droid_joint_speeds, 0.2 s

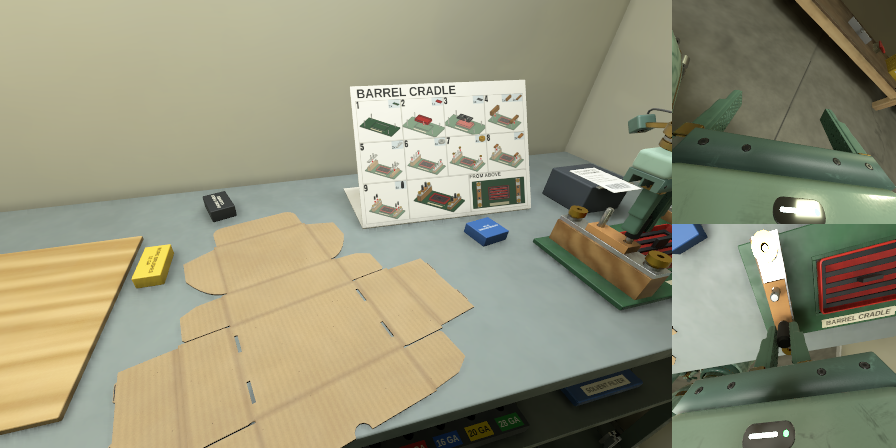R joints 143 75 -119 72 -127 125 -48, 490 -586 966, 0 0 -100, 0 -100 0, 16. L joints 0 24 -46 32 78 -77 43, -113 357 383, -86 -8 -51, -27 91 31, 110. Torso joints 189. Base. Head -14 34. Camera 221 -22 1239, 80 -20 -56, -25 -97 0

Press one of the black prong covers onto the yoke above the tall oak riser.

[-0.07, 0.03, 0.02, 0.03, 0.04, -0.09, 0.06, 1.00, 0.00, 0.00, 0.00, 0.00, 0.00, 0.00, 0.00, 0.00, 0.000, 0.000, 0.000, 0.00, 0.00, 0.00]
